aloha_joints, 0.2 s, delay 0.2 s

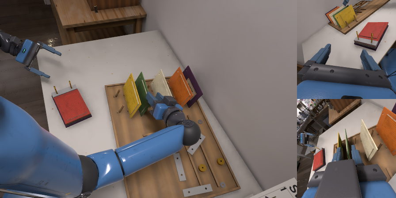R joints 35 6 85 67 -88 -67, 524 -279 125, 56 73 -40, 65 -68 -34, 32. L joints 24 3 80 67 -94 48, 471 162 83, 26 -89 -37, -87 -5 -50, 94. Torso joints 761. Base. Camera 71 -415 758, 55 19 -81, 46 -88 11
[0.414, 0.045, 1.393, 1.178, -1.638, 0.838, 1.00, 0.615, 0.100, 1.481, 1.163, -1.537, -1.169, 0.34, 0.761, 0.000, 0.000, 0.000]

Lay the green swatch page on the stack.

[0.413, 0.044, 1.395, 1.178, -1.638, 0.838, 1.00, 0.550, 0.092, 1.360, 1.175, -1.426, -1.262, 0.25, 0.761, 0.000, 0.000, 0.000]
